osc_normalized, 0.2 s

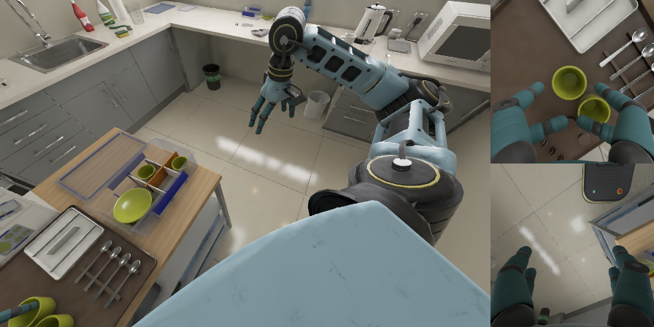R 399 -331 231, 0 0 -100, 0 100 0, 112, tips 19 -66 131, 19 66 131, -19 66 131, -19 -66 131. L 311 440 92, 21 -3 -98, -16 -99 0, 71, tips 18 39 131, 19 -49 131, -19 -13 105, -19 13 106. Base. Camera 111 -39 578, 46 -31 -83, -55 -83 0

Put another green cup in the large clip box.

[0.000, 0.000, 0.000, 0.000, 0.000, 0.000, -1.00, 0.000, 0.000, 0.000, 0.000, 0.000, 0.000, 0.000, 0.000, 0.000, 0.000, 0.000, 0.000, -0.005, 0.003, -0.124, 0.000, 0.000, 0.000, -0.27, 0.000, 0.000, 0.000, 0.000, 0.000, 0.000, 0.000, 0.000, 0.000, 0.000, 0.000, 0.000, 0.000, 0.000, 0.000]
